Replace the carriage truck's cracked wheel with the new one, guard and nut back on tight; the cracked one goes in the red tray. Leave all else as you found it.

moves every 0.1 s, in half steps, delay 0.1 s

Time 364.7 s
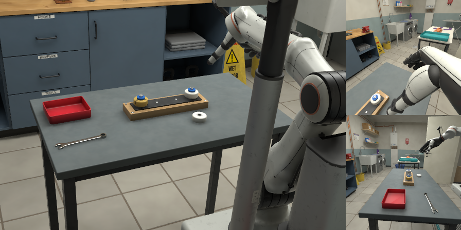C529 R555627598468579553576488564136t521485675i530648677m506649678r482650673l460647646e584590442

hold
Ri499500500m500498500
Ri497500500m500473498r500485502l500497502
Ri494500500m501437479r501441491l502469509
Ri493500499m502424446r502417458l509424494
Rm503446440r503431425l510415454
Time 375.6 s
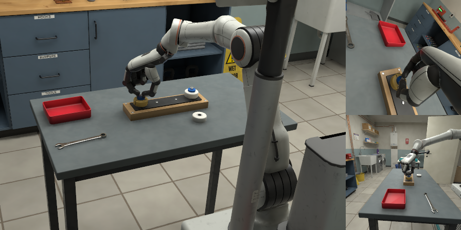C529 R481678607501600501404501529000t525551655i526579656m509564589r486561580l469560572e557591511

R498500499497418501500
R498500499496416500500
R498500499496438500500t500503499i501498499
R498500499496474500500t500499500i500501500
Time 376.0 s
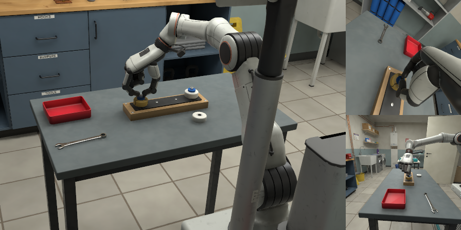C529 R480678607500600502405500469000t525551655i526579656m509564589r486561580l469560572e552601528

R501500498
Rt500498500i499503500
Rt500497500i499503500
Rt500497500
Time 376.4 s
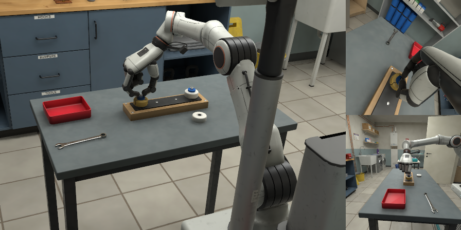C529 R480678607500600500409500458001t525550655i526580656m509564589r486561580l469560572e550605532

Rt500499500i500502500m500499505r500498503l500499502
R503498499500522500500i500502500m500498510r500499505l501497507
R505498498501554498500t500501500m500497511r500499505l500498505
R508496497501576498500m499499509r500498509l501498507
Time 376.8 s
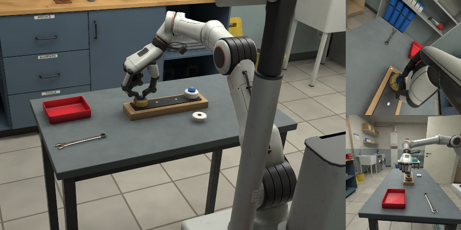C529 R480679607500600499407500464004t525548655i526584656m509563594r486559583l469558575e551604530

R505498498502584501500m499500506l501499506
R505498498504582502500r500499507l501498504
R505496498505572502500m500501502l501500502
R505494498506566501500l501500501
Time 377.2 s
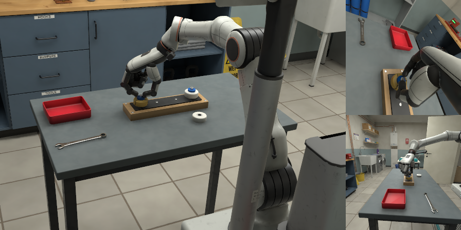C529 R481679607501600498403502522003t525549655i526585656m509561604r486557592l470556583e556592515

R503496497504560500500
R502496496504554500500m500500501l500500501
R503498497503548499500
R503498497503544499500
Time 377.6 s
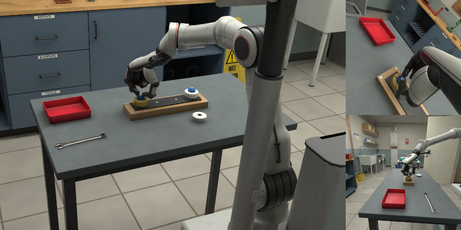C529 R481679607500600498423501564003t525549655i526585656m509562605r486557594l470555584e559587504

R502498496503544499500
R500496496503546499500
R502496496503546499500
R503498497503546497500
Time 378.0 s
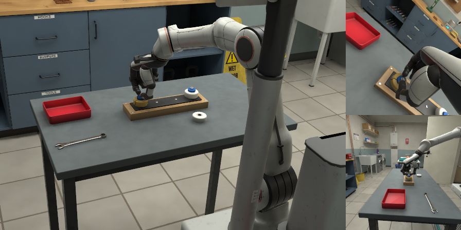C529 R481678607499600498449501586003t525549655i526585656m509561605r486557594l470556585e559586499

R502498496502548496500
R502496496501556498500
R503498499501564498500
R503498499502576496500
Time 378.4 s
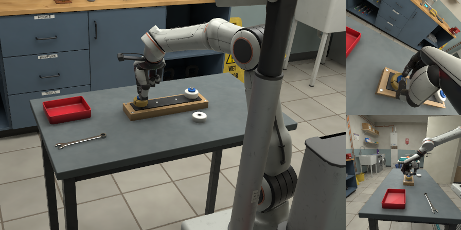C529 R482678606499600499485501599003t525549655i526585656m509561605r486557594l470556585e556586498

R501498498502586496500
R500498496502590496500
R500498496500590496500
R499500497500584496500t499505499i500495500
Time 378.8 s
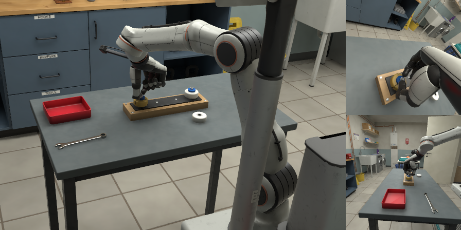C529 R482678606498600500546501589003t525549655i526585656m509561605r486557594l470556585e545591504

R499500497499582497500
R502502496497570497500i500495500
R503502499497538497500t501498500i501495500
R503502499498512499500i501495500
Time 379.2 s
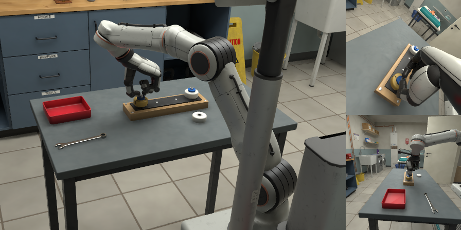C529 R481678605499600501588500547000t524552655i526581657m509561605r486557594l470556585e531603515

R503500499498502499500t501501499i500499499
Rt500504499i500498498m500500497r500500497l501500497
Rt500504499i500498498m500499495r500500496l501500496
R503498499500490500500t500504499i500496499m500500495r500500496
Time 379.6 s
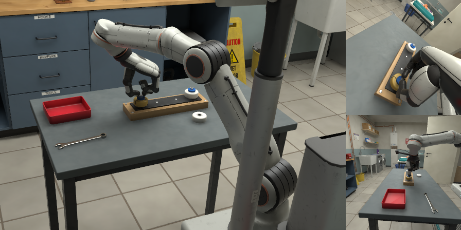C529 R481678606500600500591500542000t525551654i526579656m509562605r486557593l470556584e530605517

R504500500500460500500i501495498m500500495r500500496l501501496
R504500500500432500500t501505498m500500495r500500496
R504500500499418502500t501506497m500500496r500500496l500501497
R504500500499412502500i501495497m500500496r500501496l500501497
